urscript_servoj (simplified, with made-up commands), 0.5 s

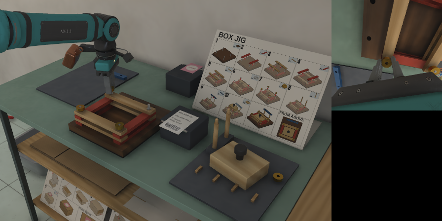R joints 5 1 105 0 74 -112, 653 -50 101, 1 0 -100, -96 -30 0, 25. Base. Camera -252 -759 730, 74 40 -54, 47 -88 -1
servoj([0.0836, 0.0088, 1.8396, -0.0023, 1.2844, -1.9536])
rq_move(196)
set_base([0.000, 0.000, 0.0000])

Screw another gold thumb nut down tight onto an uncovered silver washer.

servoj([0.0837, 0.0102, 1.8435, -0.0029, 1.2813, -1.7748])
rq_move(254)
